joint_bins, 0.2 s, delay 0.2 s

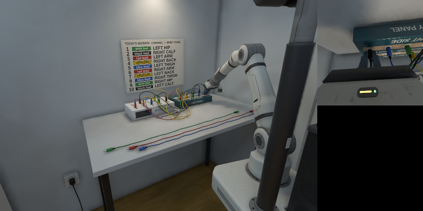R joints 12 32 86 36 28 -51, 777 -98 75, 65 13 -75, -20 98 0, 13. Torso joints 271. Base. Camera -399 573 427, 92 -22 -32, -24 -97 -4

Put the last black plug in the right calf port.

128 128 127 127 129 129 0 128 128 128 128
